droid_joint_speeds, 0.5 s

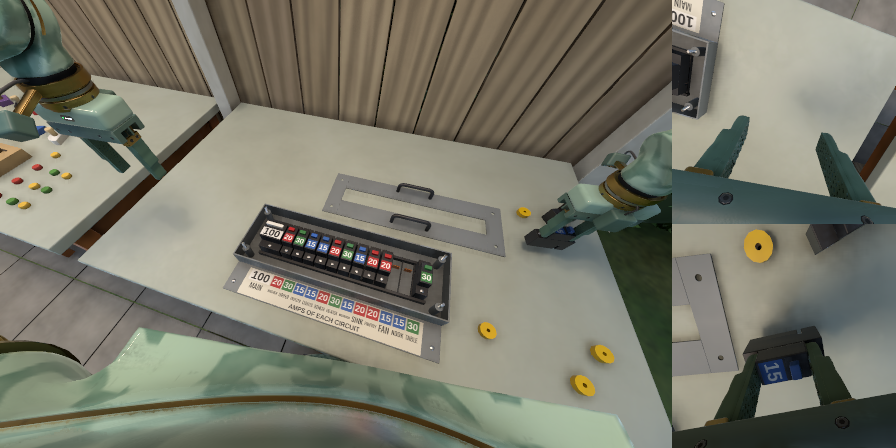R joints 99 71 -102 97 -119 94 0, 464 -427 77, 1 1 -100, -3 -100 -1, 43. L joints 124 81 -105 115 142 -123 73, 389 406 211, -1 0 -100, 7 100 0, 66. Torso joints 325. Base. Head 9 56. Camera 141 11 488, 55 9 -83, 15 -99 0

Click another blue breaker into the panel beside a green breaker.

[0.49, -0.03, -0.06, 0.46, 0.01, 0.45, -0.37, 0.72, 0.01, 0.00, 0.00, 0.00, 0.02, -0.01, 0.01, 0.40, -0.004, 0.000, 0.000, 0.000, 0.00, 0.00]
